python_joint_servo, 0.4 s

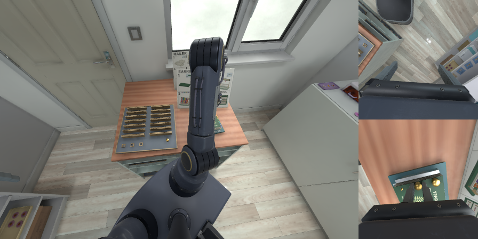R joints 22 28 -51 116 28 30 43, 213 -512 70, 0 0 -100, 75 -66 0, 20. L joints 3 19 -9 82 -17 76 -8, 471 357 301, 0 0 -100, 0 100 0, 110. Torso joints 573. Base. Head -46 56. Camera 22 -52 755, 39 -40 -83, -72 -69 0
right.servo_j([0.385, 0.480, -0.885, 2.023, 0.481, 0.517, 0.757])
right.gripper.move(0.020)
left.servo_j([0.060, 0.332, -0.152, 1.433, -0.303, 1.319, -0.135])
left.gripper.move(0.110)
torso.move(0.573)
base.move(0.000, 0.000, 0.000)
head.move(-0.803, 0.975)

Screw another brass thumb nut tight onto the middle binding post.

right.servo_j([0.245, 0.593, -1.099, 2.022, 0.741, 0.599, 1.455])
right.gripper.move(0.015)
base.move(0.000, 0.000, 0.001)
head.move(-0.802, 0.975)
